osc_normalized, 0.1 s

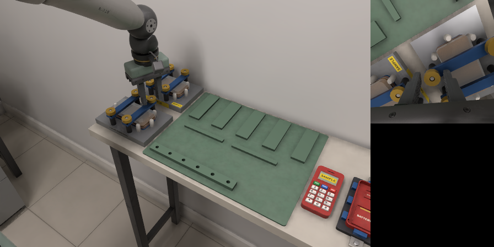R 616 21 919, 0 0 -100, -91 40 0, 36. Base. Camera 98 -479 1439, 60 45 -66, 57 -82 -4

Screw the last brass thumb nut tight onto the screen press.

[0.000, 0.000, 0.031, 0.000, 0.000, 0.000, 0.34, 0.000, 0.000, 0.000]
